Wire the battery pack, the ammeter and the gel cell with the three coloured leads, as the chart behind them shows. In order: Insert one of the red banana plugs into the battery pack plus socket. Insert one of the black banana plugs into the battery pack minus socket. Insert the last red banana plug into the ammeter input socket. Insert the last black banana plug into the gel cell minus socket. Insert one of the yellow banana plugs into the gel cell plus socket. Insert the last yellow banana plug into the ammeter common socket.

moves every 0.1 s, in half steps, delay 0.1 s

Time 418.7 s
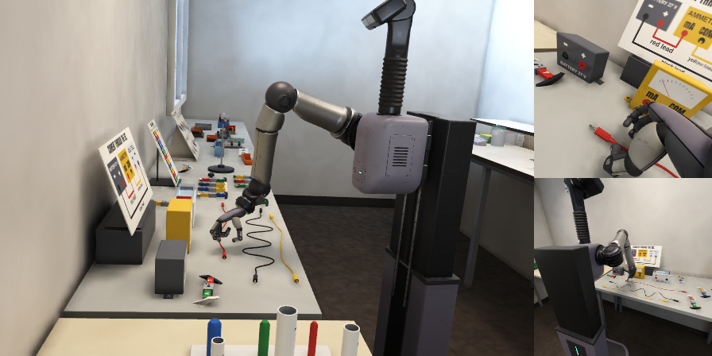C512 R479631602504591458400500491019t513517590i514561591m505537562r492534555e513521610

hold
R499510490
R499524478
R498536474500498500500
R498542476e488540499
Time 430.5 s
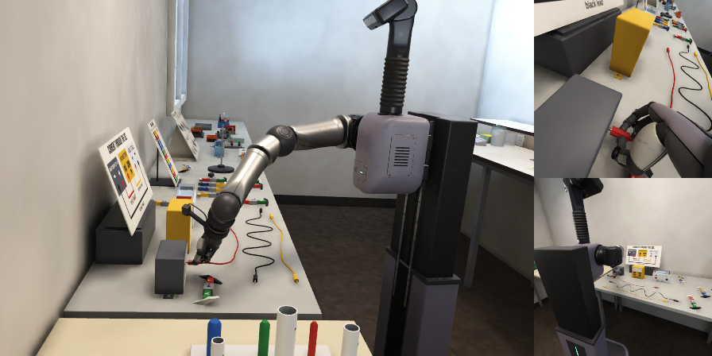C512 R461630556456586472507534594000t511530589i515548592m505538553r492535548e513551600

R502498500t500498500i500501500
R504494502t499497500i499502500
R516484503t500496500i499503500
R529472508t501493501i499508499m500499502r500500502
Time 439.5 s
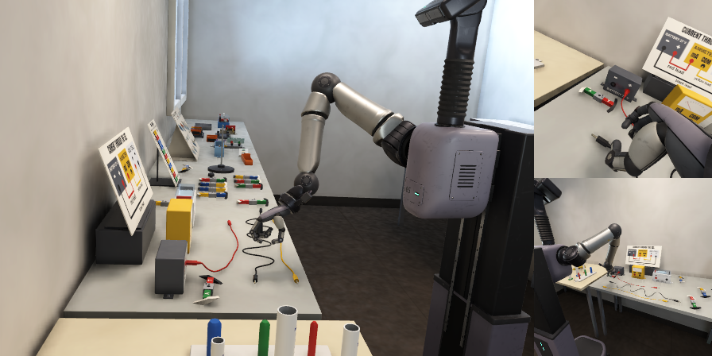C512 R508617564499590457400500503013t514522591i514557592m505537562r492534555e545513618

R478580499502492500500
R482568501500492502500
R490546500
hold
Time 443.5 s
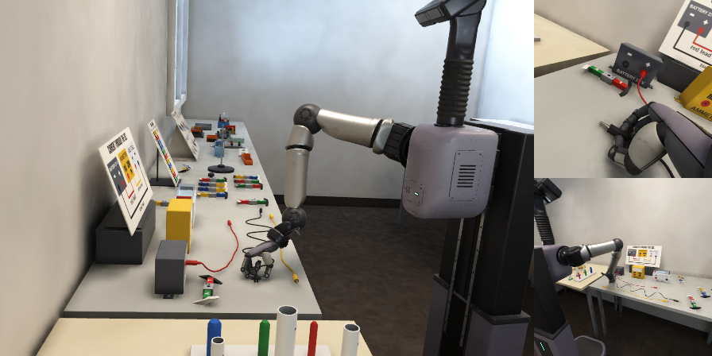C512 R502640560500591458400500502002t515528590i515547591m505537554r492533550e534535612

Rr500498503
Rr500498503
Rr500498502
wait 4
R502478498500502500500
R500454498500504498500
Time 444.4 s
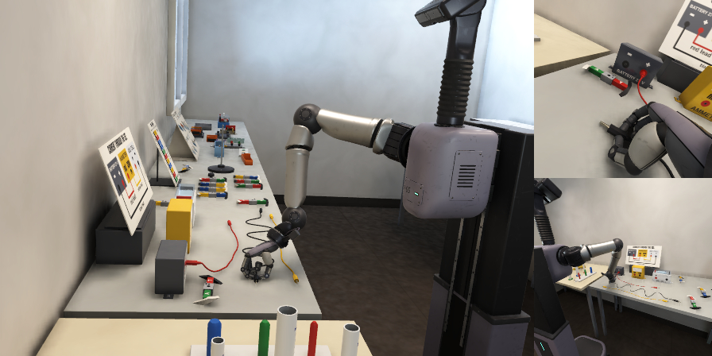C512 R502640560500591458400500502002t515528590i515547591m505537553r492529554e534535612

R498422496500508498500
R496398496500512498500
R494378494498516498500
R492370492498520496500
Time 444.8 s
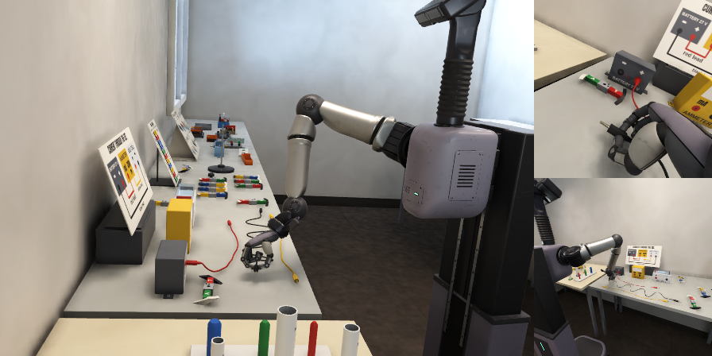C512 R502630560499590457400501505002t515528590i515547591m505537553r492529554e536526612

R483384487496532494500
R475408479494546492500
R467442474491558488500
R461468470489564488500
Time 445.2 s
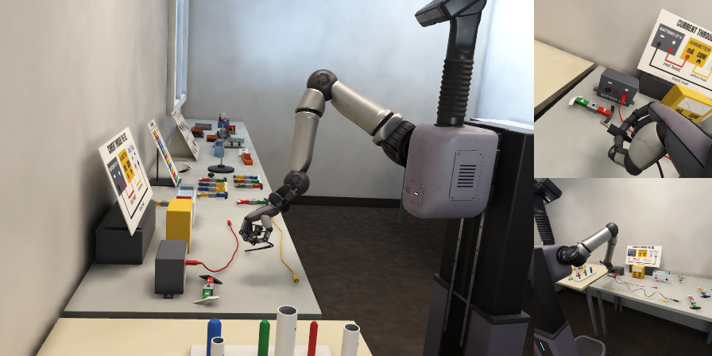C512 R499612558495590456402504521002t515528590i515547591m505537553r492529554e542509607

R458486468489566488500
R458496468489568488500
R458498466489568486500
R458498464489568486500e494500404
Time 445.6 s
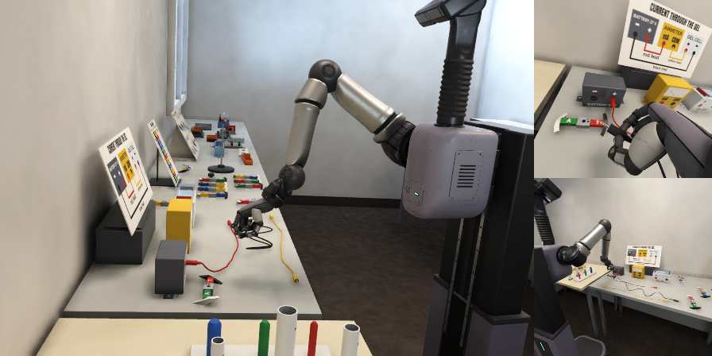C512 R492608554485588454416513553002t515528590i515547591m505537553r492529554e541504592

R460498464489568486500
R460498464489568488500
R460498464489570488500
R460504464487568487500
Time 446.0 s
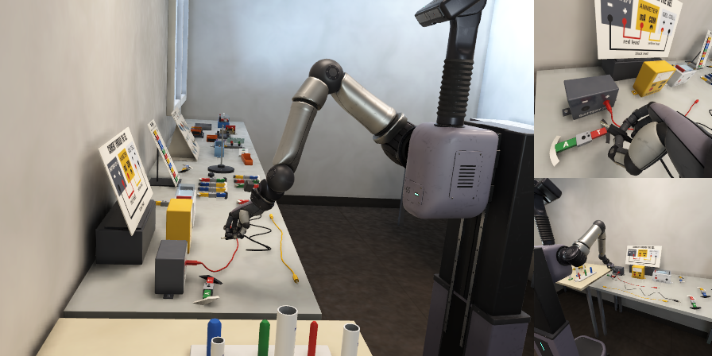C512 R485608549474587457442521578002t515528590i515547591m505537553r492529554e540504578

R460528468487566487500
R461558474489562486500
R463586482492554490500
R467604488494542492500
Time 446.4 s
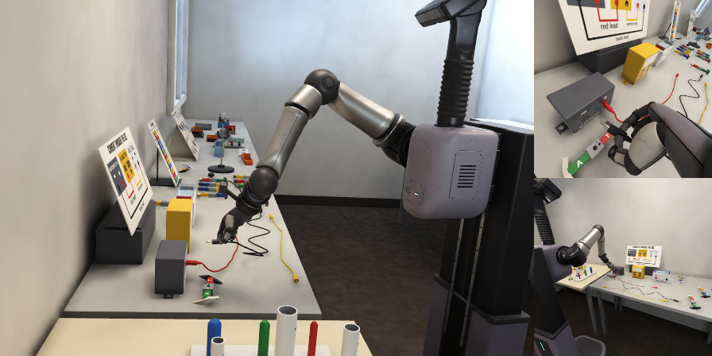C512 R477612544466586463475530592002t515528590i515547591m505537553r492529554e536512572

R476598493496532494500
R484582497496522496500
R492552498
R498526498498506500500
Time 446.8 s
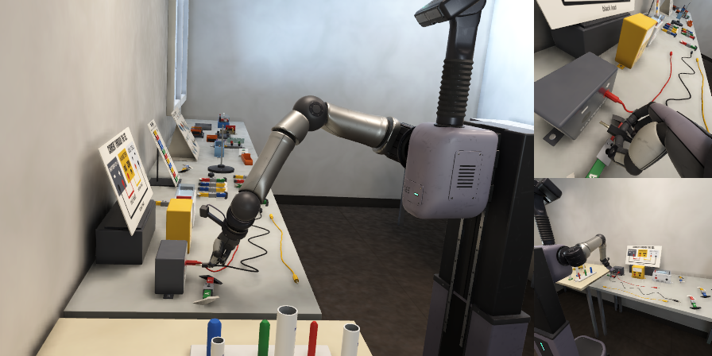C512 R472627542462587468496533594002t515528590i515547591m505537553r492529554e530529568

hold
R502502500
hold
hold
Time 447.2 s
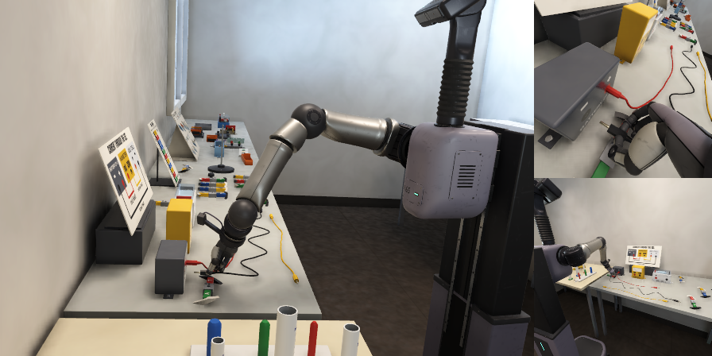C512 R472631542462587468498534594002t515528590i515547591m505537553r492529554e530532567

hold
hold
hold
R500496500
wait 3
R490498496
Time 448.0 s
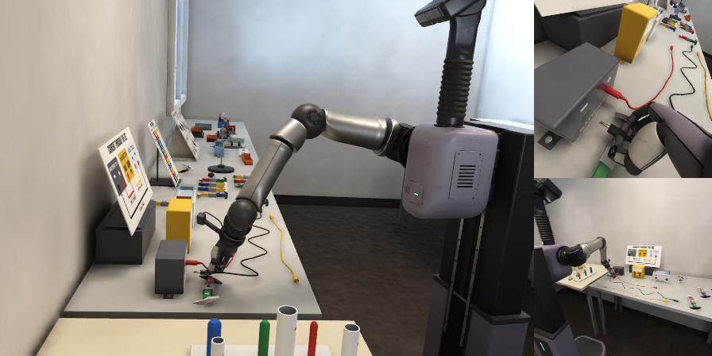C512 R472631542462587468498534594002t515528590i515547591m505537553r492529554e529532567

R480496493
R474498491
R476498493
R480498497
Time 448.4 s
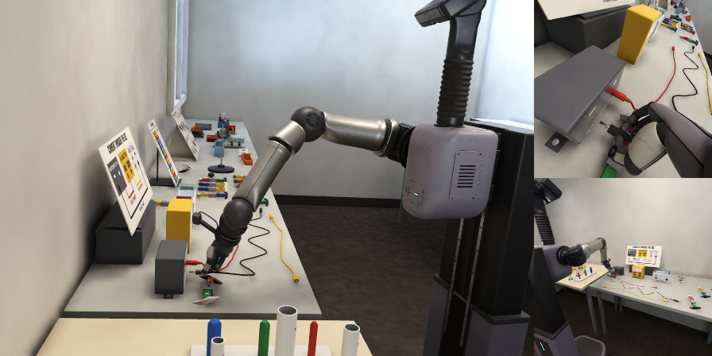C512 R468630542462587468498534594002t515528590i515547591m505537553r492529554e529534567

R482496497
hold
hold
hold
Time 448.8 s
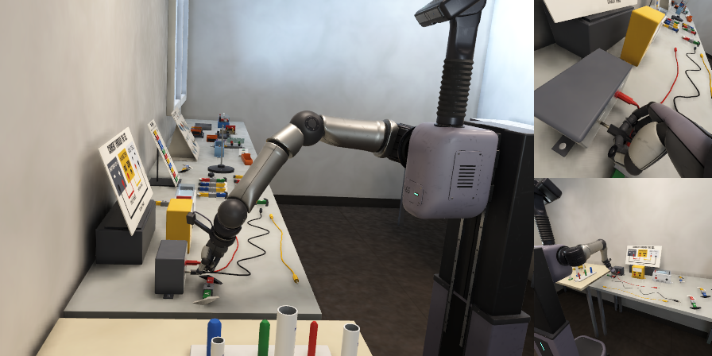C512 R466630541462587468498534594002t515528590i515547591m505537553r492529554e529537567

hold
R498498498500504500500t500501500i500499500m500500509r500505501
R492498498500506500500t500505498i501496498m500500508r500504500
R490498496500508500500t501509497i502492496m500500504r500502499
R486498497500510500500t501510496i502490495m500500497r500500497
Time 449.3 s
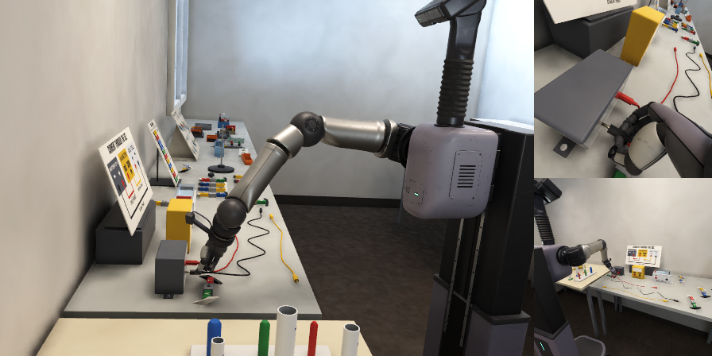C512 R465630541461587468499534594002t514528590i515548592m505536559r492533555e529537567

R484498497500512500500t502511495i502488493m500500497
R482498495500514500500t503513494i502486492m500500497r500500497
R484498497500514500500t503515492i502485490m500500497
R484498497500512502500t505517490i504484489r500500498
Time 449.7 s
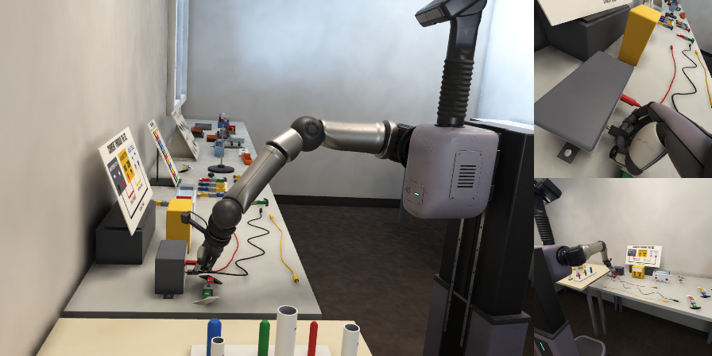C512 R463630541460587471505534594001t513529590i516548591m505537557r492533552e529540566

R484498499500510502500t505519489i504483488m500500498r500501498
R484498497t506519488i504482487m500501498
R484498499500504500500r500501498
hold
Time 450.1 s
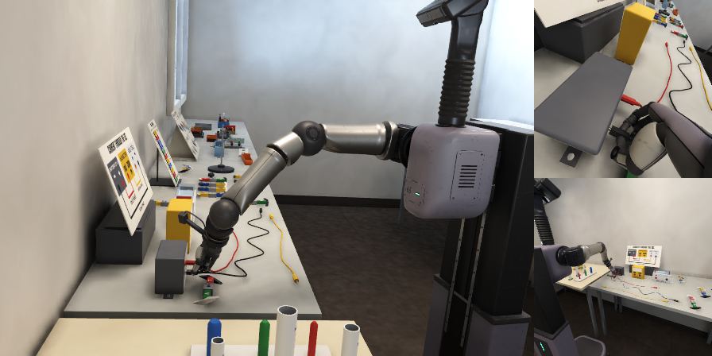C512 R462630541458587473511534593000t511529590i515548591m506537554r492533549e529543564

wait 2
Rr500501499
hold
R494498498t506515492i503486491
R498498498t502505498i501495498
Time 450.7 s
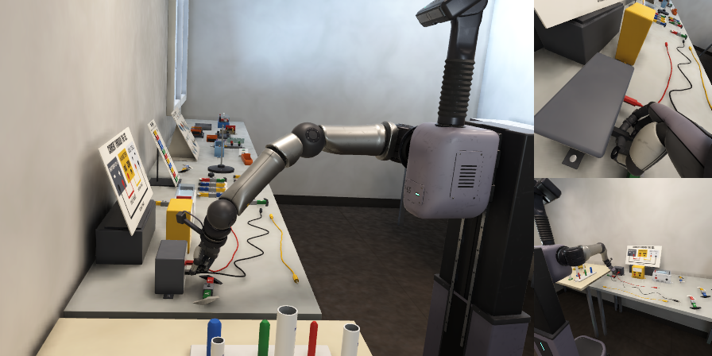C512 R461630541458587474511534593001t511530590i515548591m505538553r492535547e529544564

R502498500t500499500i500501500r500499501
R504498500t500498500i500502500
R508494500t500496500i500503500
R518482503t500495500i499503500
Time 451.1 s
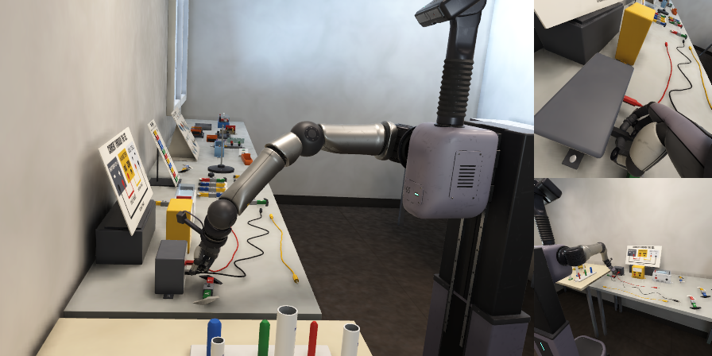C512 R462630541457587473511534593003t511528590i515550592m505538553r492534548e529543564

R530468507t501493500i499507500m500499504r500500503
R545456510t502496501m500499506r500500505
R549452512m500499506r500499505e509422514
R539462510t502500501i500501500m500500505r500500504
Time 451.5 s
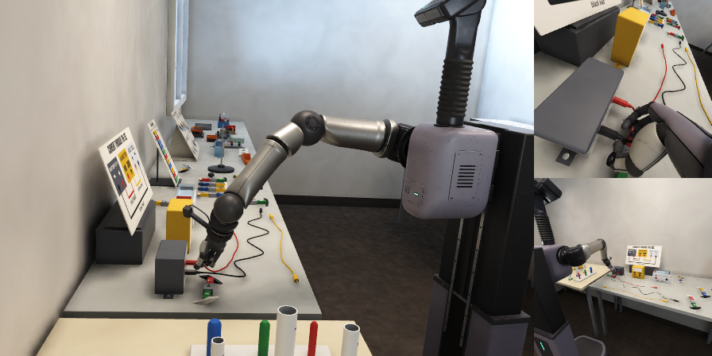C512 R466626542457586473511534593012t512522590i514557592m506536557r492534552e529536566

Rm500500504r500500503
Rt501500500
hold
hold
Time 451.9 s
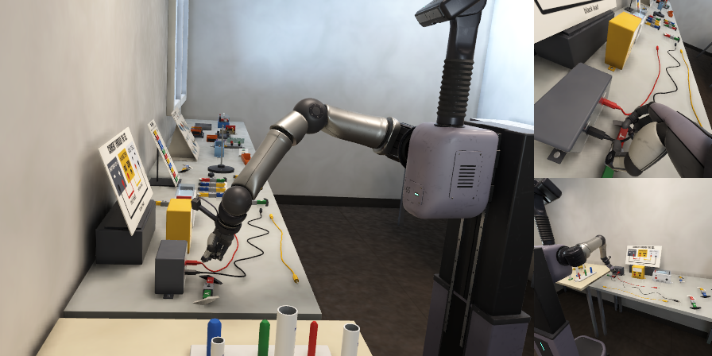C512 R470622543457587473511534593012t514522591i514557592m505536562r492533555e530529567

hold
R505510486
R507520472
R504530466
R501532468
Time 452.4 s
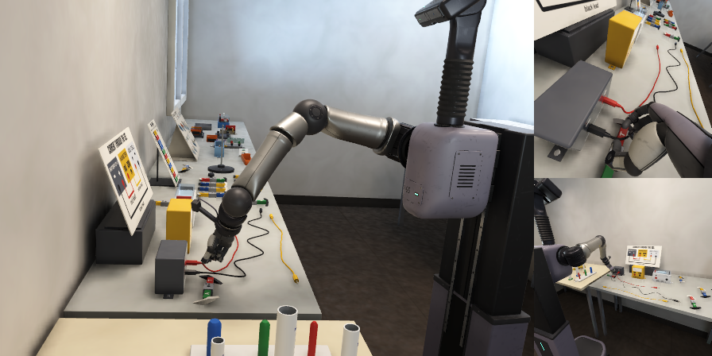C512 R470623541458587473511534593012t514522591i514557592m505536562r492533555e530530566

R495528478
R491522488
R488512495
R486504497
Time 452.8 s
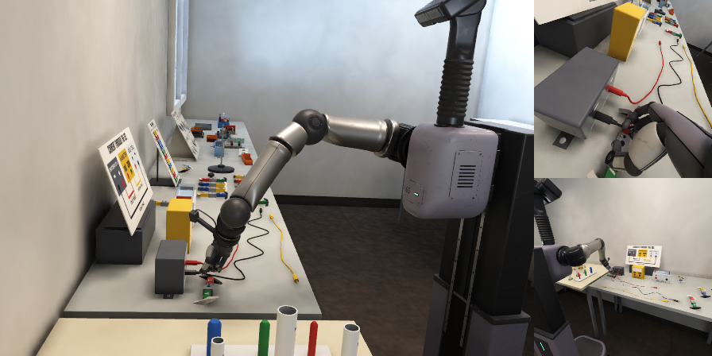C512 R469628537458587474511534593012t514522591i514557591m505536562r492533555e530536563

R484500497
R484498497
R482496497
R482496497i500498501
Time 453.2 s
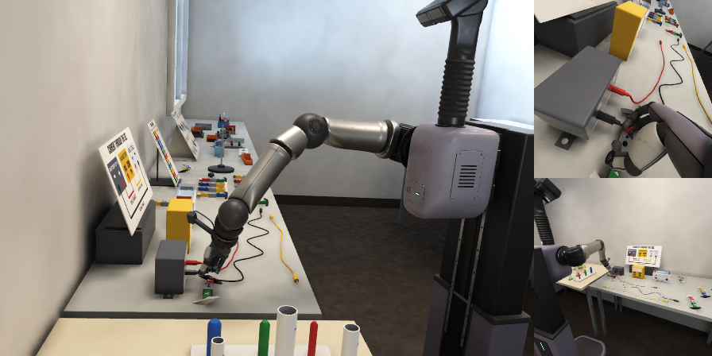C512 R468629537458587474512534593013t514522591i514558591m505536562r492533555e530538563

R480496497
R480496497i500496500
hold
Ri501494499
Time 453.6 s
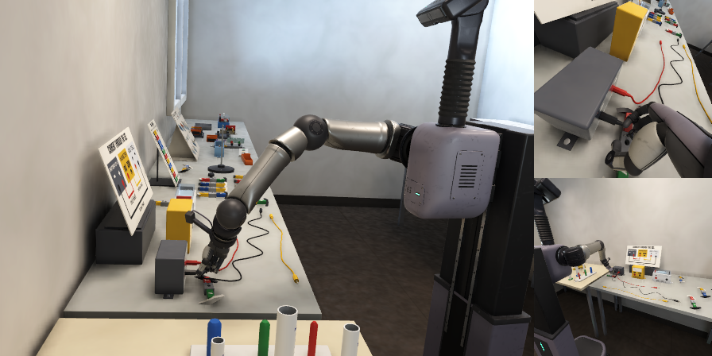C512 R468628537458587474512534593014t514522591i514560593m505536562r492533555e530539563

hold
Ri501493499
Ri501493498
Ri501492498
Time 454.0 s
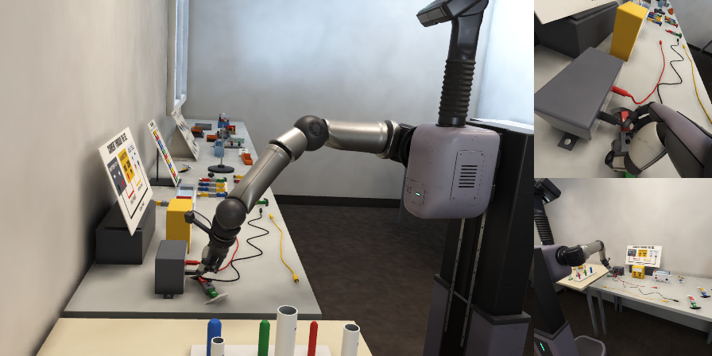C512 R467628537458587474513534593014t514522591i514560593m505536562r492533555e530539562

hold
hold
Ri501492498
R486496497
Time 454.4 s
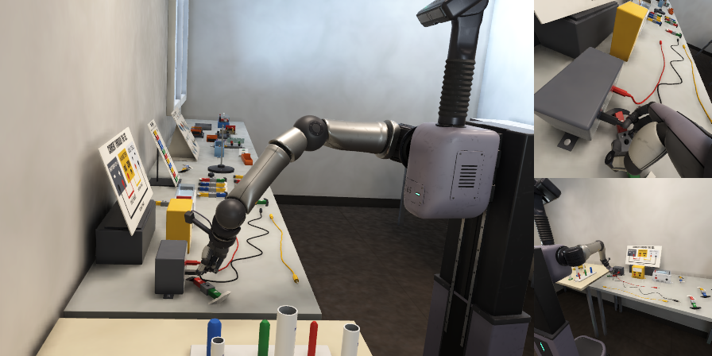C512 R467629537458587474513534593013t514522591i514558592m505536562r492533555e530539562

R496496498
R508498500i501492497
R514494501
R516486501i501493497
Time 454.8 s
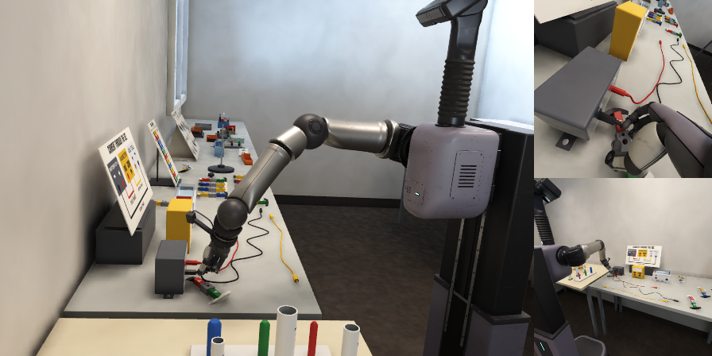C512 R468629537458587474512534593012t514522591i514556592m505536562r492533555e530538563

R512480505
R511476516i500501500
R507472526i499505502
R502468534i499506502
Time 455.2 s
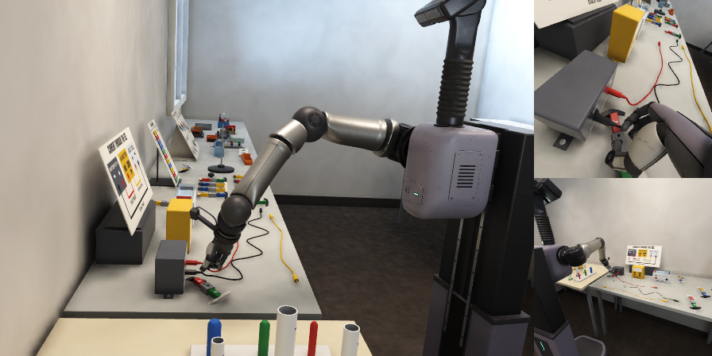C512 R470626539457587474511534593009t514522591i515552590m506536562r492533555e530534564

R501474528
R501482518
hold
hold
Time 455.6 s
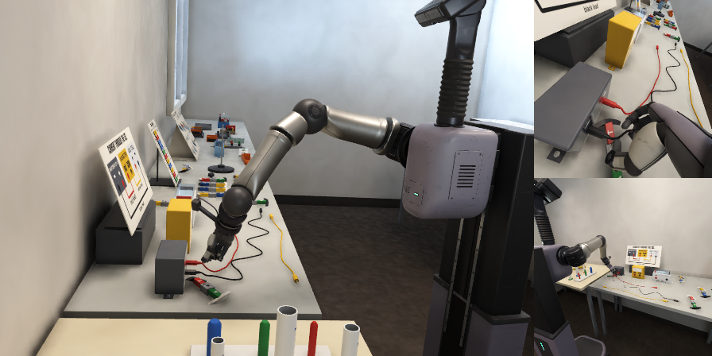C512 R470622543457587473511534593012t514522591i514557591m506536562r492533555e530529568

hold
R506488500504484502500t500497500i500503500
R510476502508466504500t499493500i499507500
R516466501514444505500
R518462499518430505500e520438505
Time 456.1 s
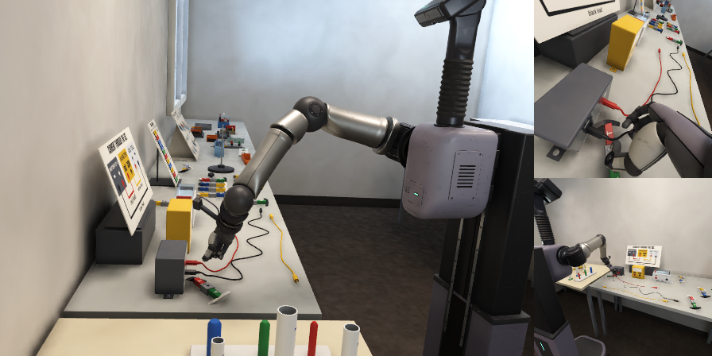C512 R470621543459587472505533594016t514520591i514559591m506536562r492533555e530527568

R516474495520422505500
R512488489520418505500
R507502488520416505500
R505508484520416507500
